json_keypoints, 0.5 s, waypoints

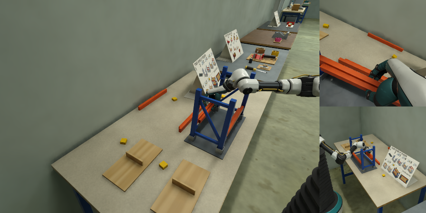R 473 -502 121, 14 24 -96, 86 -51 0, 21, tips 15 29 124, 24 64 125, 6 65 125, -10 43 56, -22 42 51. Base. Camera 665 355 679, 8 -83 -56, -99 -10 0
{"arm": {"points": [455.5, -531.0, 236.0, 455.2, -491.5, 120.9, 490.1, -512.3, 120.9], "thumb": [15.2, 28.9, 123.8], "index": [23.7, 64.5, 125.1], "middle": [5.9, 64.6, 124.9], "ring": [-9.9, 43.2, 56.0], "little": [-22.0, 42.1, 50.5]}, "base": [0.0, 0.0, 0.000]}

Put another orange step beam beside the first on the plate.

{"arm": {"points": [455.9, -531.4, 232.2, 461.9, -495.6, 117.1, 484.4, -509.0, 117.0], "thumb": [17.3, 49.8, 116.8], "index": [21.7, 53.7, 122.0], "middle": [6.0, 55.1, 121.4], "ring": [-10.0, 43.0, 55.9], "little": [-21.5, 41.7, 50.8]}, "base": [-0.1, 0.0, 0.000]}
